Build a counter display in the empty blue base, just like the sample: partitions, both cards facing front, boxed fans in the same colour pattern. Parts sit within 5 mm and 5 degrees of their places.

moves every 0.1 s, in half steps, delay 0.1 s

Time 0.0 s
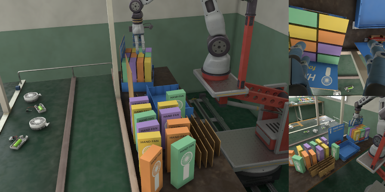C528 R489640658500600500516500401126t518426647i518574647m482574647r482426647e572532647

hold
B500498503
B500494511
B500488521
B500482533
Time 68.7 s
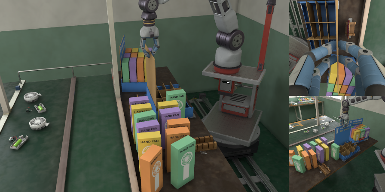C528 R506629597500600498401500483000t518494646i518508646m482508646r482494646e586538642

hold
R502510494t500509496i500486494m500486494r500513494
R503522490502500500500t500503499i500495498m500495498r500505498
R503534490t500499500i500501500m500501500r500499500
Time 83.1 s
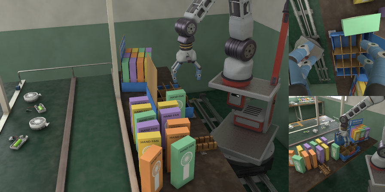C528 R549650560504600500400504495098t518443647i518557647m482557647r482443647e610529597

B548553479
B547552480
B544549481
B540547482
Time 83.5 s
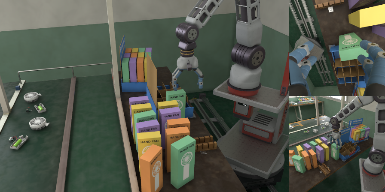C528 R547650539504600499400504501098t518443647i518557647m482557647r482443647e611529572

B535543484
B531539485
B526533488
B522527490
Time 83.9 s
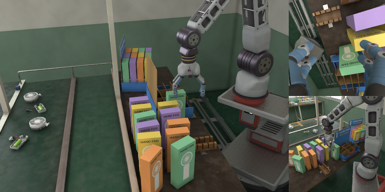C528 R546650523504600499400504505098t518443647i518557647m482557647r482443647e612529554

B516521493
B510514495
B505506498
hold
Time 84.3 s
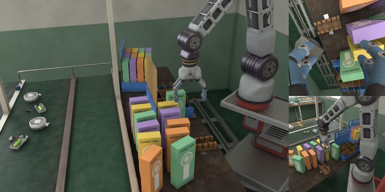C528 R546650515504600499400504507098t518443647i518557647m482557647r482443647e612529547

hold
R488502477502496502500
R474506452506490502500
R462510431508486501500
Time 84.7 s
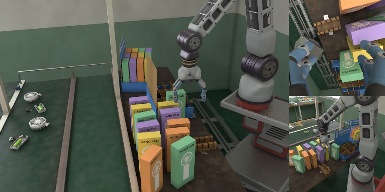C528 R544650512503600500400503505098t518443647i518557647m482557647r482443647e609530545

R458510419508484503500
R455512413508484505500
R455514415508484503500
R465522435508488503500
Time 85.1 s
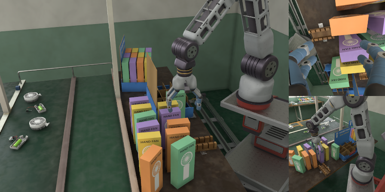C528 R536653496501600507400501494098t518443647i518557647m482557647r482443647e598535533

R476528456504492502500
R490520479502496502500
R496508494
hold
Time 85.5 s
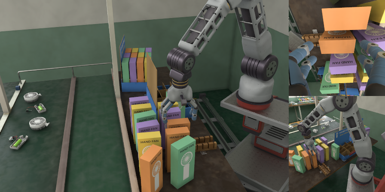C528 R532657488499599511401500489098t518443647i518557647m482557647r482443647e594539528

hold
R500526500498500500500t500504500i500499500m500498500r500502500
R500548498498498500500t500507500i500495500m500495500r500505500
R502542498r500505500
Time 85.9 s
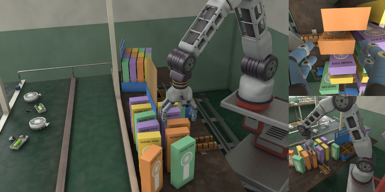C528 R532660488499599510401500489095t518445647i518556647m482556647r482444647e592540526

R502516500t500503500i500495500m500495500r500505500
R500504500i500495500m500495500r500505500
Ri500495500m500495500r500505500
R500502500t500499500i500497500m500497500r500504500
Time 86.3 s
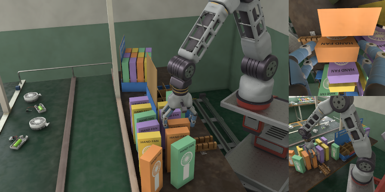C528 R532664487499600510401500488086t518449647i518551647m482551646r482449646e591541526

Rt500506500i500489500m500489500r500512500
Rt500512500i500480499m500480499r500520499
Rt500513500i500478499m500477499r500523499
Rr500523499
Rm500479499
hold
R500496500m500480499
R500470500
R500440500
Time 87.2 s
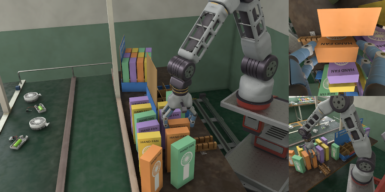C528 R532664487499599510401500488081t518451647i518548647m482548647r482451647e592540526

R500410500
R498396500
R500388502
R500388502
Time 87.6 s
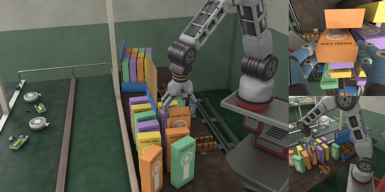C528 R532645488499600510401500488081t518451647i518548647m482548647r482451647e600535532

R500388504
R499392510500498500500
R500402530500490500500
R500414554502480500500
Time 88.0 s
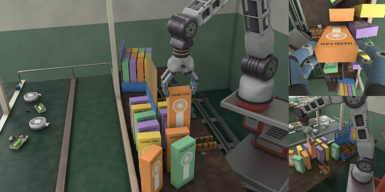C528 R532622489498600509401500487081t518451647i518548647m482548647r482451647e608531539

R502436580502472500500
R504458598500468500500
R506476608500464500500
R504484608502464500500
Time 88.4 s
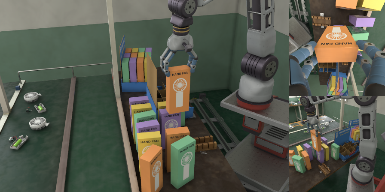C528 R532610507496600509406499467081t518451647i518548647m482548647r482451647e617528549

R504488608502464500500
R505488610502462500500
R505488610502462500500
R502490608502462500500
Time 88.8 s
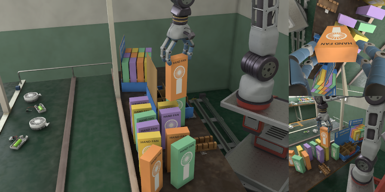C528 R533607530494600508418500442081t518451647i518548647m482548647r482451647e627527555

R498494608502462500500
R494498609502462500500
R491508609502462500500
R484516608502464500500
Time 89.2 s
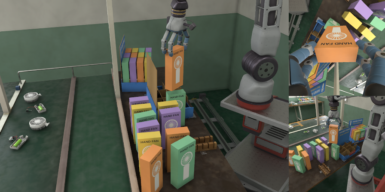C528 R532606553492600506437500422081t518451647i518548647m482548647r482451647e630526557

R476526604502464500500
R472532601502464500500
R470536599502464502500
R465538597500464502500
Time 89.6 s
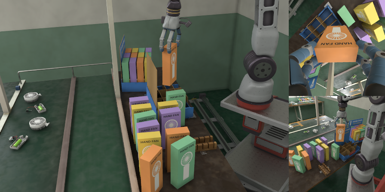C528 R527612575491600504459500409081t518451647i518548647m482548647r482451647e623527559

R465540597502464500500
R465542597502466500500
R465540597502466500500
R465542597502466500500
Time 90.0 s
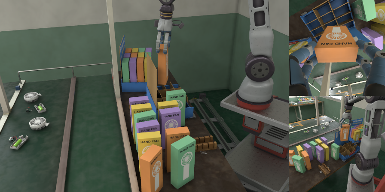C528 R520620595490600501484499401081t518451647i518548647m482548647r482451647e610529566

R465540597502466502500
R467538595500466502500
R472534580500470500500
R479526562502478500500
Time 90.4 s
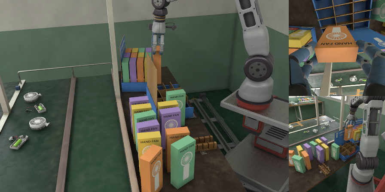C528 R513629615490600498509499400081t518451647i518548647m482548647r482451647e598534576

R489514535502488502500
hold
R500500500
hold
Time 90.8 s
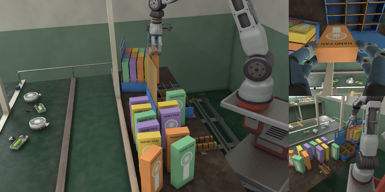C528 R511632621490599498516500401081t518451647i518548647m482548647r482451647e595536579

R498502500
R490522501
R482544501
R486550501
